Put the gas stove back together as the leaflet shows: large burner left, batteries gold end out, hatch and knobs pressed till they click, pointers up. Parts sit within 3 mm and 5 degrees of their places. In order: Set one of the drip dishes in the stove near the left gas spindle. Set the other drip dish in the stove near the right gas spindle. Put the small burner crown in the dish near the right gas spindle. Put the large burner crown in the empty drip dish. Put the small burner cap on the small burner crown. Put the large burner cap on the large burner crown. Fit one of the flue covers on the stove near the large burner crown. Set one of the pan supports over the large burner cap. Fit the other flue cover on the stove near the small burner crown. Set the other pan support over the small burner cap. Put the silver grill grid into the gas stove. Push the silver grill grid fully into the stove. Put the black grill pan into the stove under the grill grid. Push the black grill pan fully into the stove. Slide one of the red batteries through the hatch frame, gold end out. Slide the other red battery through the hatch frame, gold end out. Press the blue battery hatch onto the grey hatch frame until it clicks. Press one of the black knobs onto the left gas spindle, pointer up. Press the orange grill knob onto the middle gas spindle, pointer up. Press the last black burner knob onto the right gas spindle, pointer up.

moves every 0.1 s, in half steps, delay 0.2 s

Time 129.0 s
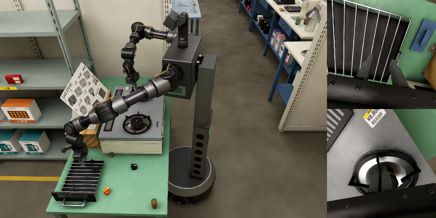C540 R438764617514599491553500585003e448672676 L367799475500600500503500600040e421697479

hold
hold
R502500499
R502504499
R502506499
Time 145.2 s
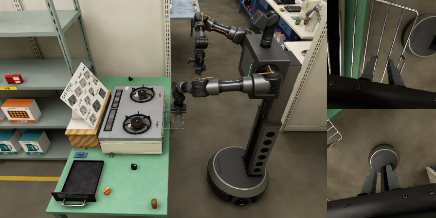C540 R560751624508600496531501595023e562660683 L517799567500600500600500497028e547696524

L456504500
L468508501
L482506501
hold
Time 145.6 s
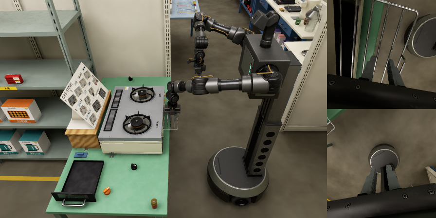C540 R560751624508600496531501595023e562660683 L507799568500600500600500497028e548699532

hold
hold
L500502500500498498510
L500502500500498498509
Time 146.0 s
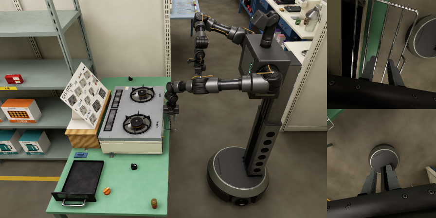C540 R561751624508600496531501595023e562660683 L505800568499600501600501497028e549700535

hold
hold
hold
hold
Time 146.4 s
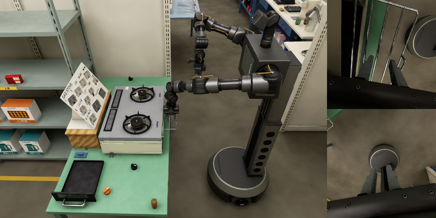C540 R561751624508600496531501595023e562660683 L505800568500600500600500497038e549701535

L502482500
L502456500
L502438498500496502533
L506440500500490506500
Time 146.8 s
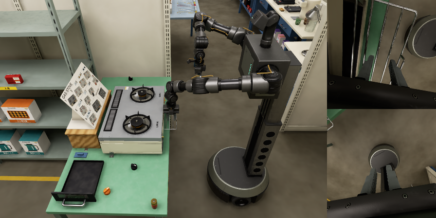C540 R560751624508600496531501595023e562660683 L505798568500600501600500498037e549700535

L508456500500480510500
L512476500502472512500
L516492499505462516500e494494456
L520502499507452520500e496500456
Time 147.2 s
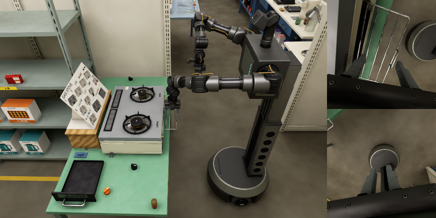C540 R561751624508600496531501595023e562660683 L506788568496600500600504505070e547691527

L522506499509446524500e498510458
L524508499511444526500
L524506499515444525500
L526506499519444525500
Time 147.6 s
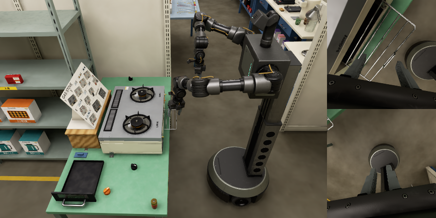C540 R560751624508600496531501595023e562660683 L510787568482598501592517536070e546691519

L524506497521444525500
L524508499523446525500
L524506501525448525500
L524506501527448525500e506532500
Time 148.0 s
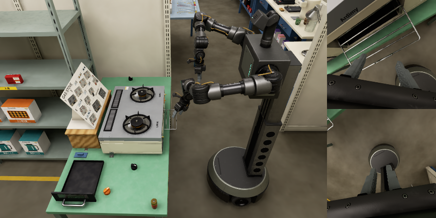C540 R561751624508600496531501595023e562660683 L515789567461592502563525574070e547697512

L524506499529450525500
L524506499531450525500
L518516501533456523500e522572495
L508530502531462521500e533598481
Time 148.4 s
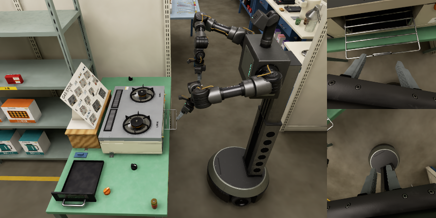C540 R561751624508600496531501595023e562660683 L520790567445584502528516595070e548704511

L496544496523472515500e537592471
L484548497510486508500e527560473
L472542499e515528479
L460530502e507512484
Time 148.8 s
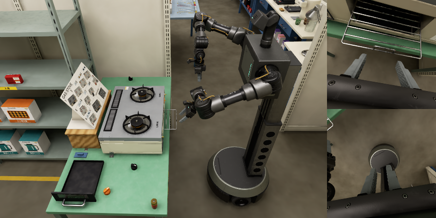C540 R561751624508600496531501595023e562660683 L521797567435576502503500600070e553721508

L452516502e500498490
L448504502e494486500
L446500502e490480506
L446498502e490478510
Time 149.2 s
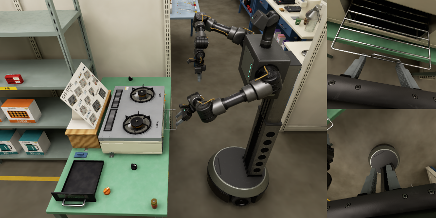C540 R561751624508600496531501595023e562660683 L513802568434575501502500600070e556725505

L448498502e490480512
L448498502
L448498502
L448498502
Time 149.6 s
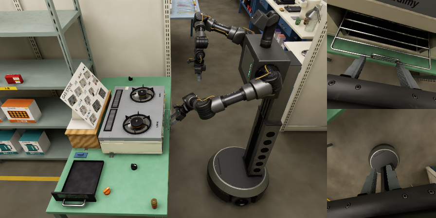C540 R561751624508600496531501595023e562660683 L502802568434575502503500600070e554721507

L460498502
L478498501
hold
hold
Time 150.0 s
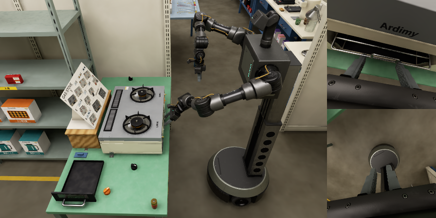C540 R560751624508600496531501595023e562660683 L493802568434575502503500600070e553719510

L502500500
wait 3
L502502498
hold
hold
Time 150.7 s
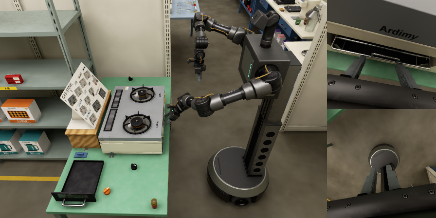C540 R561751624508600496531501595023e562660683 L492802568434575502503500600070e553719510

hold
L492500500
L484500499
L480498499
L480498499e496492512
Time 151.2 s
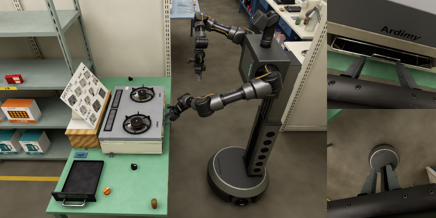C540 R561751624508600496531501595023e562660683 L492802568434575502503500600070e553719510

L484498501
L488498500
hold
hold
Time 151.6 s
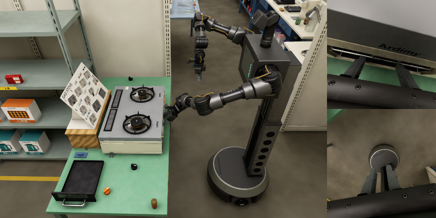C540 R560751624508600496531501595023e562660683 L488802568434575502503500600070e552718512

L500500498
hold
hold
L500500500
hold
L498498500
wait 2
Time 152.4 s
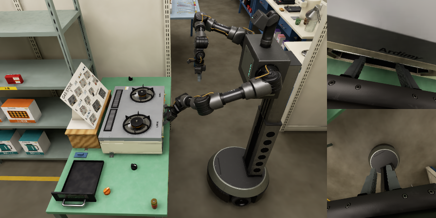C540 R561751624508600496531501595023e562660683 L487802568434575502503500600070e552718512

hold
L520492501
L540484500
L550482498
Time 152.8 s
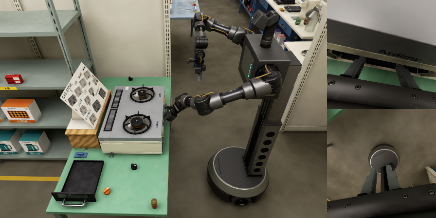C540 R561751624508600496531501595023e562660683 L487802568434575502503500600070e552718512

L552480494e501498474
L561474472500500496500e502492456
L572466449500500492500e506490436
L571468423500498488500e511490420
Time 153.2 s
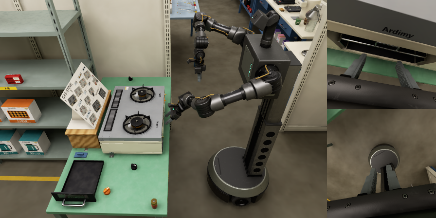C540 R561751624508600496531501595023e562660683 L496799567434575502503500600070e552718507

L565476409500498488500e515486411
L552484398500500488500e520480405
L542490394500500488500e526476401
L536494389499500486500
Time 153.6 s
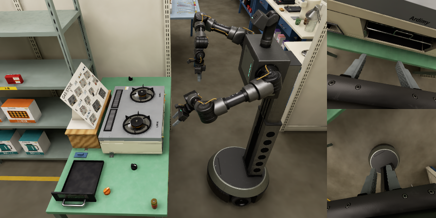C540 R560751624508600496531501595023e562660683 L509793556439579502503500600070e554715492

L530498389500500488500
L524502389500500488500
L522504389500500488500
L518504387500500488500e557472414
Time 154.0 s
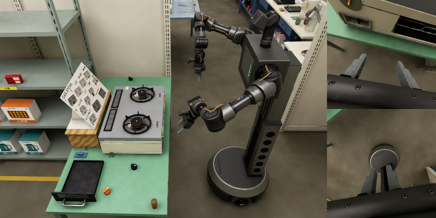C540 R560751624508600496531501595023e562660683 L518791532446584502503499600070e562711471

L518504389500500488500
L518502389500500488500
L520502397500500488500
L513502431
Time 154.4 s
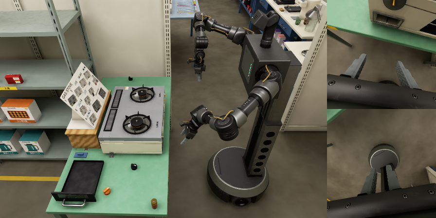C540 R561751624508600496531501595023e562660683 L522792509453588502503499600070e573706452

L505500474
hold
hold
hold
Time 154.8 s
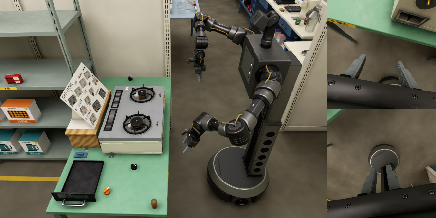C540 R561751624508600496531501595023e562660683 L524792495458591502503499600070e582704443

hold
hold
B504500502
B511500506
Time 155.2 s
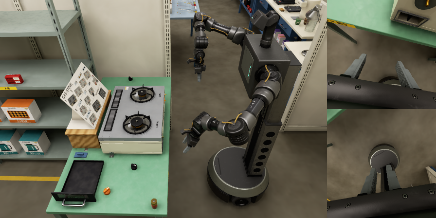C540 R560751624508600496531501595023e562660683 L524792495458591502503500600070e582704444

B520500512
B529500517
B537501522
L496504498 B543501526
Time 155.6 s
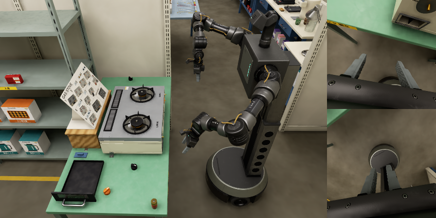C540 R558750623508600496530502595023e556660682 L523792494457590501502500600070e580704443

L500502496 B549501528
R500500498 B555502530
B560502534
B564502535
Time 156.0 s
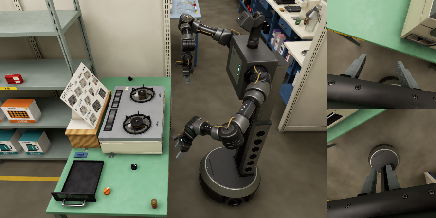C540 R535751615508600497522501597023e531660674 L510792483458591498494500600070e572704437

B568502536
B570503539
B572503540
B572503539
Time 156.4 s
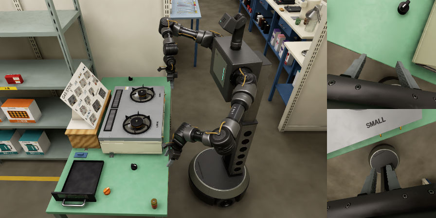C540 R509751603508600497513502599023e494660660 L496792470458591494485500599070e560704428

B570503537
B569503538
B567502536
B562502533
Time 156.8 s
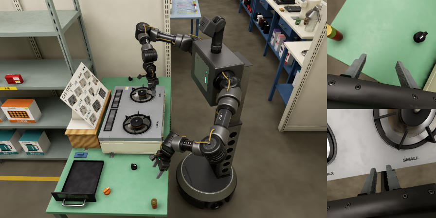C540 R472751581509600499500501600023e455660638 L478792448459591489472500596070e549704417

B558502532
B552502529
B547502525
B540501521
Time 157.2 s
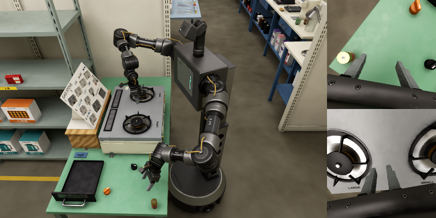C540 R445751561509600500489501599023e423660616 L465792429461591484462500593070e539704405

B532501516
L500498504 B524501513
B516501509
B508501503
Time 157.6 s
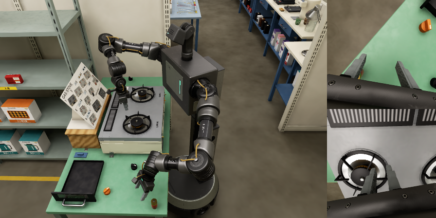C540 R429751546509600500482501598023e403660600 L458792415462591482456499590070e533704397

hold
hold
hold
hold
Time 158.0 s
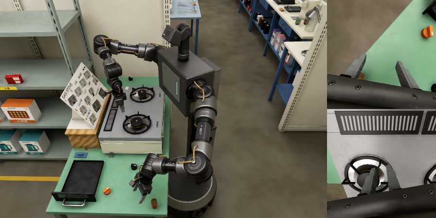C540 R426751543509600500481501598023e399660596 L456792413462591481455499589070e531704395

hold
hold
hold
L502498501
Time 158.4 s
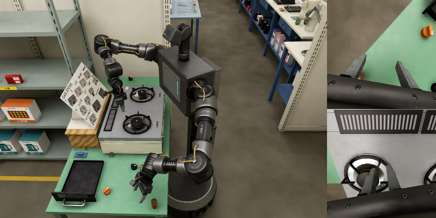C540 R426751543509600500481501598023e399660596 L456792413462591481455499589070e532704395

hold
hold
R500462513504526502535 L522464491501500498500 B500500500
R500426531507550504500e521424533 L546428485
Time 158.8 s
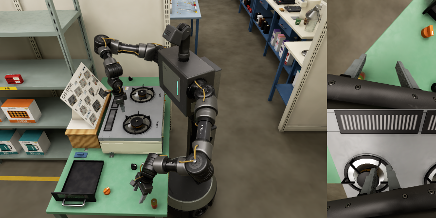C540 R426751543509600500481501598023e399660596 L457792413462591481454500589070e532704395

R500410549509562504500e530408551 L561406481502500496500
R501420565509564504500e529426566 L564406483
R489436580509566504500e526450582 L561406481502500496500
R474456588509564504500e531454590 L556408481503500495500
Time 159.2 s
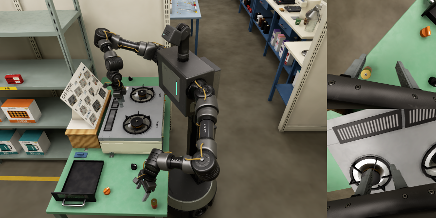C540 R425742547508600501503498600040e402649601 L462783411463591482455499589070e540697393

R467478593508562506500e528472590 L555410483
R465492597507562508500e526490591 L554416482502498496500
R464506598507564508500e525496589 L538444488
R461518599506564510500e525506584 L516476495501500498500
